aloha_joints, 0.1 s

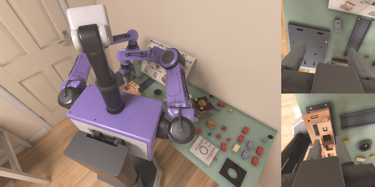R joints 117 -13 62 74 -29 -82 32, 437 140 160, -1 -1 -100, 90 -43 0, 34. L joints 109 15 51 53 -27 -91 28, 653 176 165, 1 0 -100, -42 -91 0, 94. Torso joints 800. Base. Camera -181 -202 865, 58 24 -78, 33 -94 -5
[1.898, 0.266, 0.885, 0.917, -0.477, -1.585, 0.497, 1.00, 2.040, -0.225, 1.085, 1.294, -0.510, -1.425, 0.554, 0.37, 0.800, 0.000, 0.000, 0.000]

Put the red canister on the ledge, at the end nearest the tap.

[1.899, 0.266, 0.885, 0.919, -0.478, -1.584, 0.498, 1.00, 2.094, -0.192, 1.108, 1.324, -0.465, -1.463, 0.561, 0.37, 0.800, 0.000, 0.000, 0.000]
